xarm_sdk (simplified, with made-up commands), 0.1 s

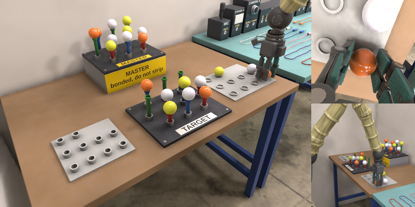R 484 -519 27, 0 1 -100, -29 -96 -1, 40. Camera 257 476 514, 54 -63 -56, -78 -63 -4
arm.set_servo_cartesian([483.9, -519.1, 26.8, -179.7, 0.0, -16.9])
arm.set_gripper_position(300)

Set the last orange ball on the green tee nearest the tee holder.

arm.set_servo_cartesian([484.5, -517.3, 54.1, -179.7, -0.1, -16.9])
arm.set_gripper_position(240)
